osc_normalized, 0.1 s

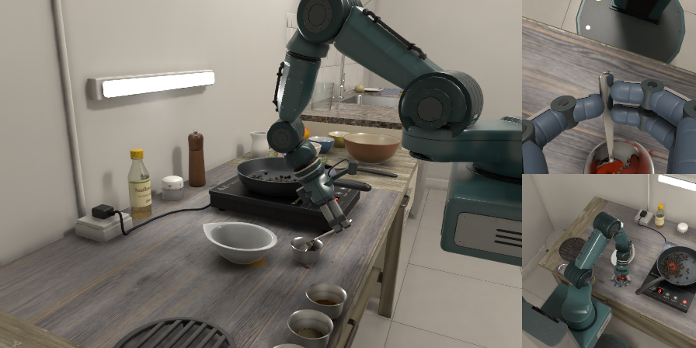R 337 -24 74, -54 -15 -83, -34 94 6, 3, tips 0 -10 108, 10 8 109, -10 7 110. Camera 159 744 426, 42 -86 -30, -90 -44 1

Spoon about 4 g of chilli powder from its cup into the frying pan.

[0.006, -0.016, -0.001, 0.015, 0.003, 0.045, 1.00, 0.000, 0.000, 0.000, 0.000, 0.000, 0.000, 0.000, 0.000, 0.000]
